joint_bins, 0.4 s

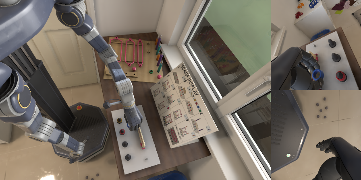R joints 71 1 -70 17 -13 -38 31, 66 -224 464, -81 12 -58, 50 -38 -78, 96, tips 15 -12 123, 21 106 124, 4 106 125, -13 107 122, -28 104 102. L joints 18 29 -69 94 21 -67 11, 429 -64 866, -2 0 -100, -70 71 1, 22, tips 15 -28 124, 21 -64 125, 4 -65 126, -12 -59 122, -27 -61 109. Torso joints 636. Base. Camera 425 -333 1656, -1 53 -85, 97 22 12

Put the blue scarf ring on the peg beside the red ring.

130 127 129 128 126 128 128 255 128 128 128 128 128 128 128 128 128 128 128 128 128 128 128 61 149 142 83 111 144 182 18 128 128 128 128 128 128 128 128 128 128 128 128 128 128 128 128 128 128 128
